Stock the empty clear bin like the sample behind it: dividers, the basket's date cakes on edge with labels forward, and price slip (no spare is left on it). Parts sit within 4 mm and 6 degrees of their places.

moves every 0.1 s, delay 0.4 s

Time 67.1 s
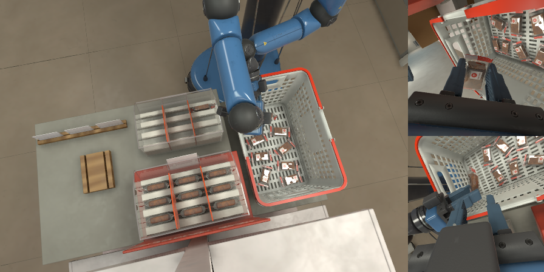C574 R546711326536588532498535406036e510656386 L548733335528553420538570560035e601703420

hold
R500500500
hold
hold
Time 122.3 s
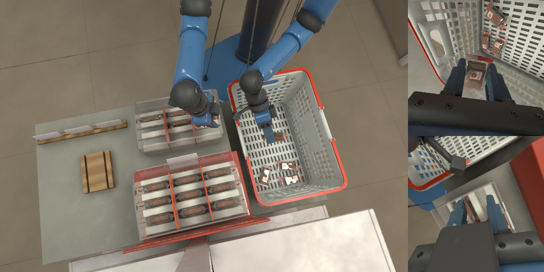C574 R510718327537593504492508401036e492679403 L559742319539568438509564576035e590703413

R531485499507505493500 L486490504492514492500
R529487499507504493500 L482497500492514492500
R523494500505503495500 L479501499493513492500
R518503502503502497500 L479503501494512492500
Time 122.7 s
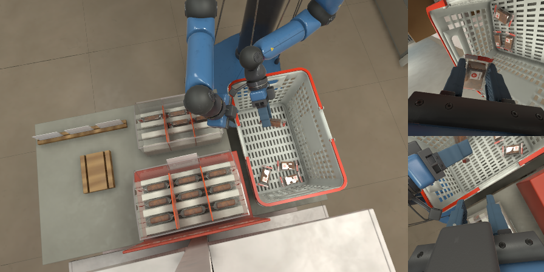C574 R526711326548587511485521403036e497673398 L554730329529555421537569562035e601703421

R514509503 L483499505495510493500
R509511503 L489494509497508494500
R505507501 L495494507
hold
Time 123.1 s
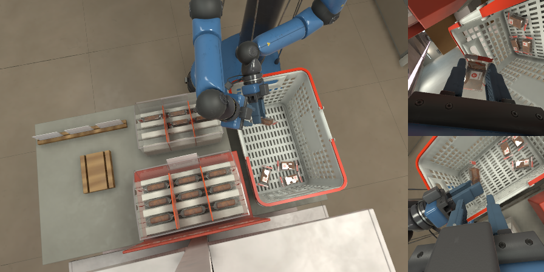C574 R536708326554582516483529406036e500671396 L546730329520544412554569547035e603702422

R500500500 L500500500500500500500
hold
hold
hold
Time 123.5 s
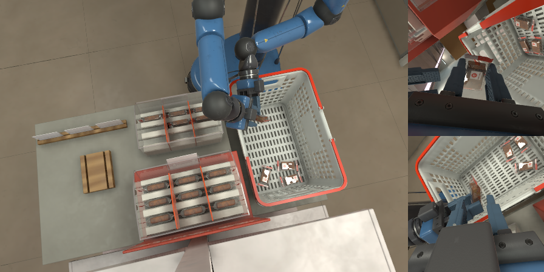C574 R540712327555582516482530406036e502672397 L542728331514539409563567539035e604702421

hold
hold
hold
R505508501502501501500
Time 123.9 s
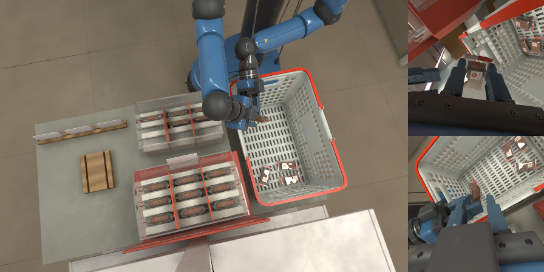C574 R540712327555582516483530406036e502672397 L542728331514539409563567539035e604702421

R511516501503502502500
R512518501502502501500
R510515502501501501500
R509513503501501501500
R507510502
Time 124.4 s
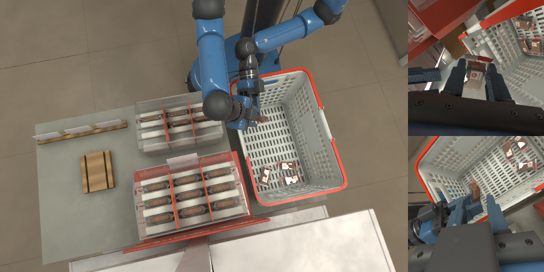C574 R541714327554582517481532407036e503671396 L542728331514539409563567539035e604702421

R503506502
hold
hold
R500499500500500500476
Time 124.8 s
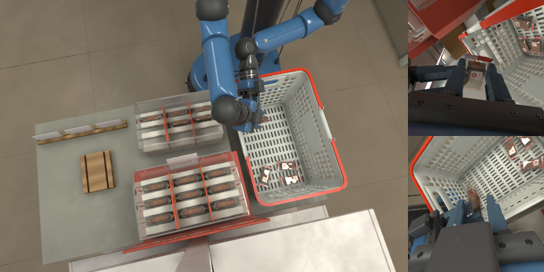C574 R546720328554583518479533408036e505672397 L542728331514539409563567539035e604702421

hold
hold
hold
hold
hold
